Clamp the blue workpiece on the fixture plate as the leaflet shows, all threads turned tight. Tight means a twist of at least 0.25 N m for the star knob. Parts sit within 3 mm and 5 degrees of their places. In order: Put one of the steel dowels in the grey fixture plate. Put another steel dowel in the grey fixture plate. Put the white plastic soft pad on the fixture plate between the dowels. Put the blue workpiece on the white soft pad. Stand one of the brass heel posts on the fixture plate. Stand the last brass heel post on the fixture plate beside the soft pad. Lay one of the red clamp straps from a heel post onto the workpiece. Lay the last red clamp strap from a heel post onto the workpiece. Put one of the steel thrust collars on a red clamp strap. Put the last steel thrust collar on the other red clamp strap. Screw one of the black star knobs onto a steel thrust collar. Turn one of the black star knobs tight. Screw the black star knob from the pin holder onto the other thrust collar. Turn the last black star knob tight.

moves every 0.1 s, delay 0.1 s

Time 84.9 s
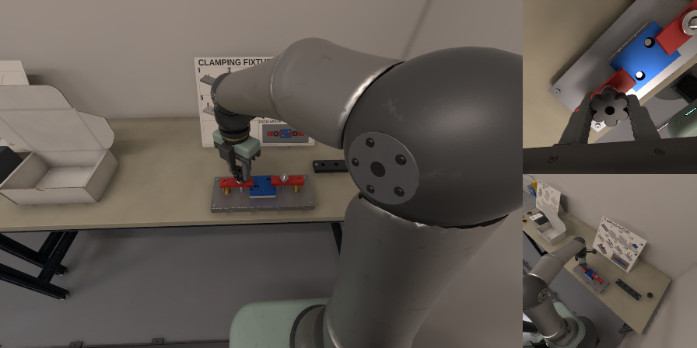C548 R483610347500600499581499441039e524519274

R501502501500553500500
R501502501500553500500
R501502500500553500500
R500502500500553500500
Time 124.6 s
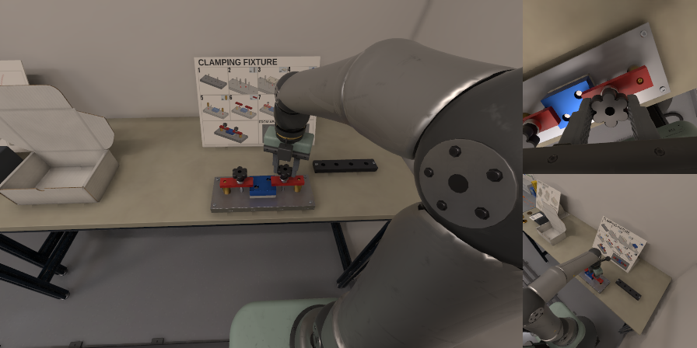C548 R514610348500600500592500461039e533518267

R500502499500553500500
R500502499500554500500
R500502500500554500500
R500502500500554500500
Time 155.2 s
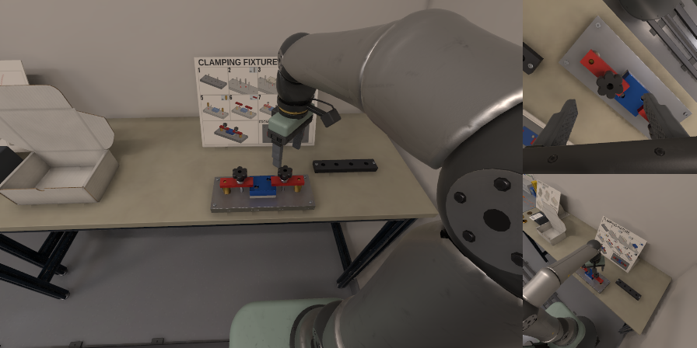C548 R514591348499600501437500422075e533517261

R500474500
R500484500
R500492500
hold
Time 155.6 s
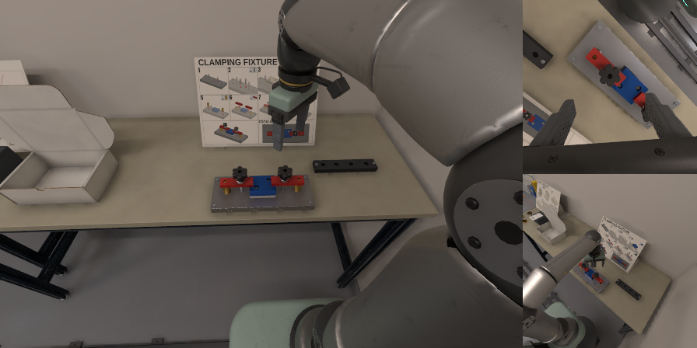C548 R514580348500600500437500422079e533517260

hold
hold
hold
hold
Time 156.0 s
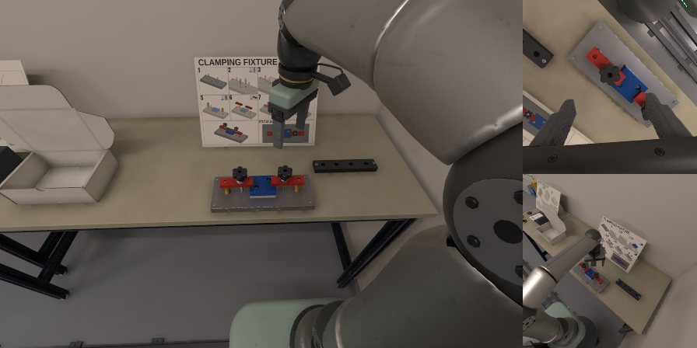C548 R514578348500600500437500422079e533517260

hold
hold
hold
hold
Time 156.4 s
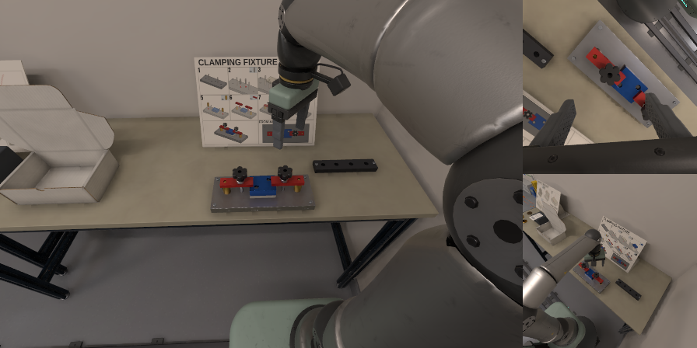C548 R514578348500600500437500422079e533517260

done
